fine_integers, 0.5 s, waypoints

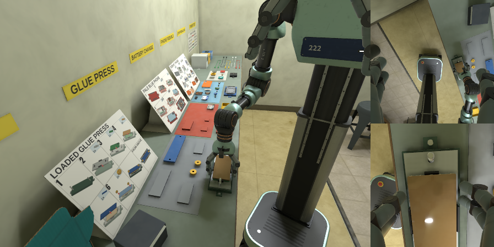R 383 -261 41, 20 8 -98, 42 -91 1, 78, tips 0 -48 146, 12 47 147, -12 47 147. L 622 -15 590, 0 0 -100, 0 -100 0, 126, tips 0 75 145, 12 -74 147, -12 -74 147. Base. Camera 953 44 663, -65 -56 -51, -63 78 -5
38335,-26068,4120,-30158,-6599,-3259,7844,0,-4835,14573,1151,4719,14685,-1151,4719,14664,62242,-1473,59039,-31392,5,13,12610,0,7515,14544,1152,-7410,14652,-1151,-7410,14652,0,0,0

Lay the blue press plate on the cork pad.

37418,-31659,9398,-30812,-6776,-3181,7237,0,-4428,14573,1151,4467,14685,-1151,4467,14664,62236,-1430,59043,-31391,6,24,12610,0,7516,14543,1151,-7410,14652,-1152,-7410,14652,-20,3,0
